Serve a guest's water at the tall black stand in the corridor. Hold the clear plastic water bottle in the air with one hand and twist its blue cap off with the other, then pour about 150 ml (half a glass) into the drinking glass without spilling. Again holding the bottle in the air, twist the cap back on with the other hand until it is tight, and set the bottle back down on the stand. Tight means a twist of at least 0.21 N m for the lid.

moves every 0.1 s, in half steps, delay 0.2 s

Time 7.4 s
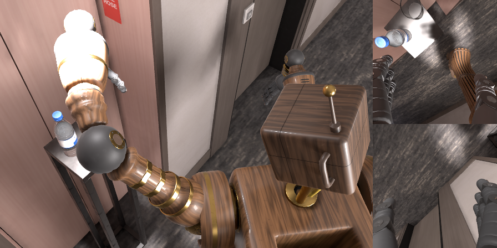C552 R617794518500600500401500488126t500425645i523574647m500574647r477574647e627764438 L440691431500600500599500512126t500576645i523426647m500426647r477426647e463647349

hold
Rr500503499
Rr500511495
Rr500520489
Rr500519489
Rr500516489
Rr500511491
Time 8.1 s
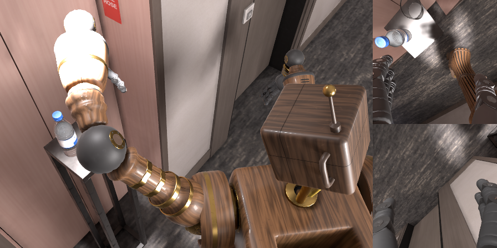C552 R617794518500600500401500488126t500425645i523574647m500574647r477594636e627764438 L440691431500600500599500512126t500576645i523426647m500426647r477426647e463647349

Rr500507494
hold
Rt500501500i500499500m500499500 L501500498
R497502505502506501500t500503501i500498501m500498501 L508500488500496496500
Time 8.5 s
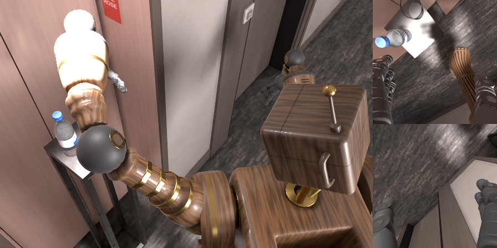C552 R617794518500600500401500488126t500424645i523574647m500574647r477602629e627764438 L440691431500600500599500512126t500576645i523426647m500426647r477426647e463647349

R494506513504516502500t500507503i500495502m500495502r500497503 L521500472499492488500t500499500i500501500m500501500r500501500
R489510517504524502500t500503501i500498501m500498501r500500501 L532502458497488483500
R488510519504530502500t500509503i500493502m500493502r500496503 L542504447496484478500
R487506518505536503500t500499499i500502499m500502499r500501499 L550502440493482474500
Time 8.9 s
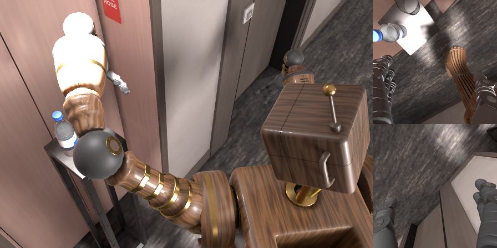C552 R616795521499600502400499499124t500429647i523570648m500570648r477601630e626763438 L445691426508600499598493518126t500575645i523427647m500427647r477427647e460649344

R486502515504540502500t500506502i500496501m500496501r500500499 L558502433491482469500
R485500512501544503500t500498497i500501498m500501498r500505496 L565502430491480464500
R485496508501546503500t500499497i500499498m500499498 L566500430488480462500t500499500i500501500m500501500r500501500
R484494505501546503500t500499497i500500498m500500498 L565500437484486461500
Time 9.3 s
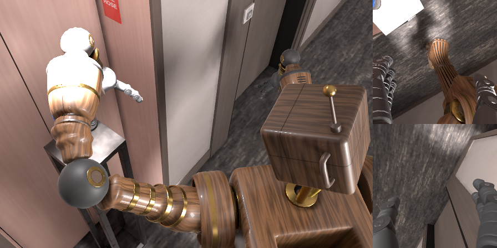C552 R612796524498600504404497529117t500433647i523567648m500567648r477598633e625760440 L458692412531595497590472533126t500575645i523427647m500427647r477427647e451660331

R484492505501546503500t500502500i500499500m500499500r500502498 L565500446483490458500
R484492505498546504500t500511502i500492502m500492502r500499501 L563502460483496458500
R485492504498546504500t500504501i500497501m500497501r500502498 L555506476483504458500
R487492503498546504500t500509502i500493501m500493501r500500499 L547510488483510458500
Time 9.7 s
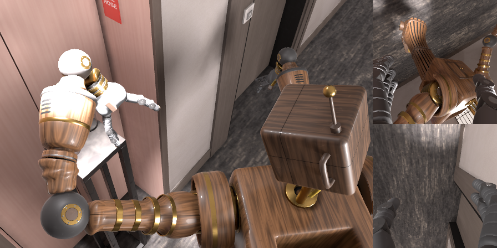C552 R609795525498600504421496561113t500434646i523565647m500565647r477600632e623758441 L474692399558581491575451544126t500574645i523428647m500428647r477428647e439680327

R487490503498546504500t500498499i500501499m500501499r500503497 L541512494482514460500i500501500m500501500r500501500
R486490502496546503500t500506501i500496501m500496501r500501499 L535516497484518461500
R486490502496546503500t500498498i500500498m500500498r500505496 L530520499486522461500t500499500
R486488502499546502500t500502500i500499500m500499500r500503497 L527522500488522462500
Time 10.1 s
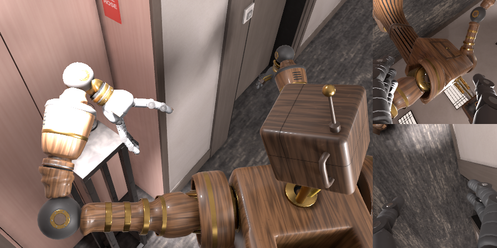C552 R606793526497600503448496585105t500439647i523561648m500561648r477598633e621755442 L483694397578558475562435544126t500574645i523429647m500429647r477429647e431699335

R486488502499544502500t500511501i500492501m500492501r500501499 L526524497489522463500
R487490500496544503500t500500499i500500499m500500499r500503497 L522526496490522466500
R487490500496546503500t500505500i500496500m500496500r500502498 L521526493490524466500
R486488502498546504500t500497498i500502498m500502498r500505496 L522524487488526465500
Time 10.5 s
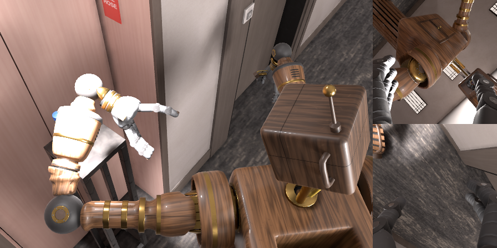C552 R602791526496600503481497598094t500444647i523556648m500556648r477598633e619752443 L489699397585531457549423541125t500572645i523429647m500429647r477429647e429716344

R484488501498546504500t500502500i500498500m500498500r500504496 L520524483488526467500
R485490499498546504500t500510500i500492501m500492501r500501499 L518520478488528471500t500498500i500501500m500501500r500501500
R487490500497546501500t500502500i500498500m500498500r500503497 L517514471487532473500t500494502i500503501m500503501r500503501
R486488502497546501500t500507500i500494500m500494500r500502498 L514508467487534478500t500498500i500501500m500501500r500501500
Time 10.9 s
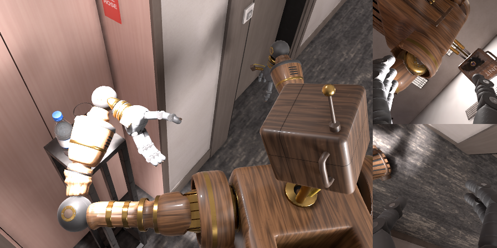C552 R599788527495600502517498599091t500446646i523555647m500555647r477598633e618750443 L493704393578505438537416539125t500572645i523430647m500430647r477430647e431738353

R486488502498546504500t500498499i500501499m500501499r500505496 L510500467486536484500t500501500
R486490502498546504500t500505500i500496500m500496500r500503498 L505490469488540489500t500500499
R486488502496546503500t500496499i500502499m500502499r500504496 L498486472488542496500t500501499
R487488500496546503500t500499500i500499500m500499500r500503497 L493484479490544502500t500499500i500501500m500501500r500501500
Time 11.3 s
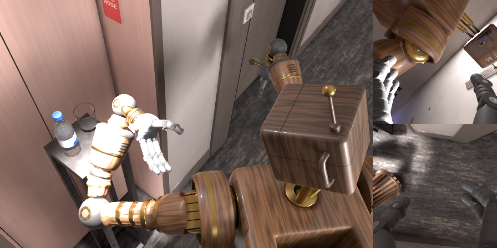C552 R595786527494600502551501586084t500449646i523551647m500551647r477599632e616747444 L495704385557488419536415538122t500570646i523431647m500431647r477431647e441760365

R487488500498546504500t500497499i500501499m500501499 L486486484493544505500t500501500
R486488502498548504500t500502500i500498500m500498500 L480490490496542507500
R484488501497548501500t500507500i500495500m500495500r500497502 L476492495497542510500
R484488501497546501500t500503500i500498500m500498500r500501500 L471496499499544511500
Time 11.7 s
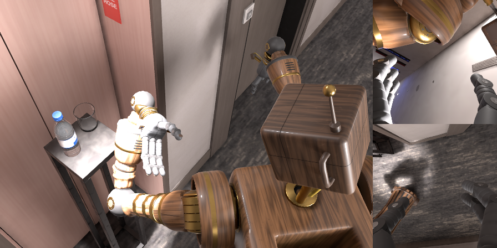C552 R592784527493600502578504562085t500448645i523551647m500551647r477602630e615745444 L491701381528485405550418528121t500570645i523432647m500432647r477432647e458774382

R484488501496546503500t500509499i500493500m500493500r500498502 L469500504503544513500t500499500
R487488500496546503500t500498500i500499500m500499500r500502498 L466504510505542512500t500498501
R487490500496546503500t500505500i500493500m500493500r500498502 L464506513505542512500t500494502i500502501m500502501r500502501
R487490500496546503500t500499500i500499500m500499500r500502498 L462510517506542514500t500498500i500501500m500501500r500501500
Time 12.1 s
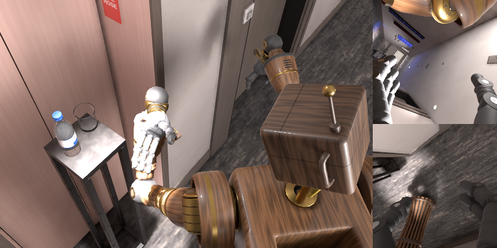C552 R589781528492600503595507530074t500454645i523545647m500545647r477601631e613742445 L483701382496488401564423507120t500570645i523432647m500432647r477432647e475780395

R484488501498546504500t500502500i500496500m500496500r500501500 L460514518509540513500t500495501i500502501m500502501r500502501
R484486501499546502500t500508499i500493499m500493499r500495504 L458518521512540513500t500501500i500499500m500499500r500499500
R485488499497544501500t500500499i500499500m500499500r500501499 L455522527513542513500t500496501i500502500m500502500r500502500
R487488500496542503500t500505500i500497500m500497500r500499501 L453526530515540514500t500501499i500499499m500499499r500499499
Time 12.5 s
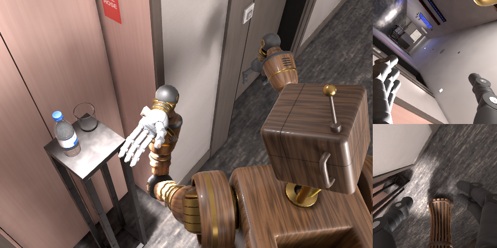C552 R585779528491600503599509495067t500456645i523541646m500541646r477601631e612740445 L474704387467492406570431481115t500566646i523433648m500433648r477433648e487784400

R488490501498540504500t500499500i500503500m500503500r500503497 L453528532515540514500t500495500i500502500m500502500r500502500
R488490501498538504500t500501500i500501500m500501500r500502498 L452530534516540513500t500502499i500499500m500499500r500499500
R488492501497534501500 L451532536519538512500t500503498i500500499m500500499r500500499
R488492501497530501500t500502500i500498500m500498500r500501500 L449534539519538512500
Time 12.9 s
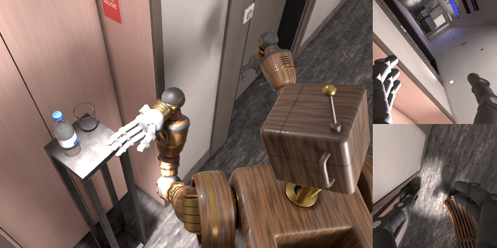C552 R582777528490599504593511464065t500458645i523541646m500541646r477601630e610738445 L462711394440497420566442452112t500564646i523434647m500434647r477434647e494787399

R489492499499528502500t500506500i500494500m500494500r500497503 L450536542521538513500t500502499
R492492498499526502500t500503500i500498500m500498500r500500501 L450538542521538511500
R494494499499524502500t500511498i500492499m500492499r500497503 L449538544521538511500
R494494499499520502500t500502500i500498500m500498500r500501499 L451538545521538511500i500501500m500501500
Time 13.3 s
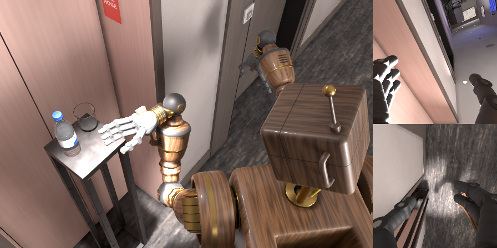C552 R580775528490599505582511444058t500461645i523537646m500537646r477601630e609736445 L450719404420502440554458427116t500567645i523434646m500434646r477434646e493791393

R494494499497518501500t500499500 L454538542522536509500r500501500
R496496500497512501500t500497501i500502501m500502501 L459536542521534506500t500499500
R498498499500506500500r500503497 L461532541519532507500
Ri500501500m500501500 L466528537517530506500
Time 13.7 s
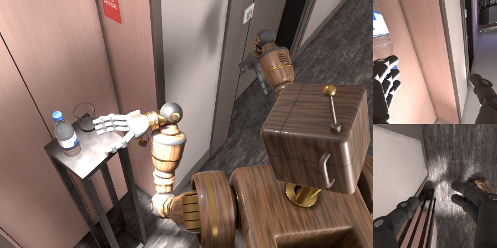C552 R579774528490599505574510433054t500463645i523535646m500535646r477600631e609735445 L440728415407503464534475409115t500568645i523435646m500435646r477434646e486794383

L469526534516528504500
L472524533516526504500r500501500
L474520529514524503500
L478518527513522502500i500501500m500501500
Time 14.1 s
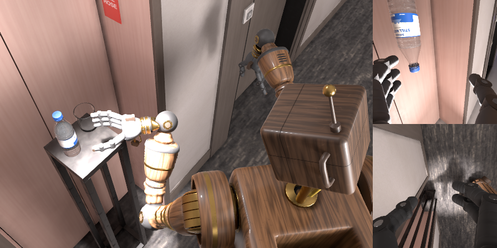C552 R579774528490599505573510433056t500462645i523536647m500536647r477600631e609735445 L432734423401502485514488402114t500567645i523435646m500435646r477435646e477793372

L481516524513520502500
L483514521510518503500t500499500
L487512518508514502500
L490508511506510501500
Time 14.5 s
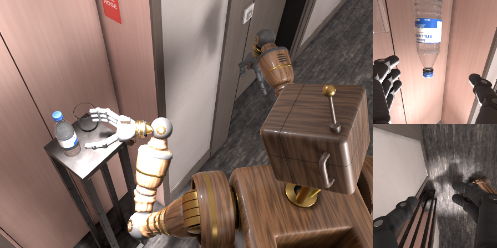C552 R579774528490599505573510433056t500462645i523536647m500536647r477600631e609735445 L427738429400500501499497400113t500566645i523436646m500436646r477436646e468790363

hold
hold
hold
hold
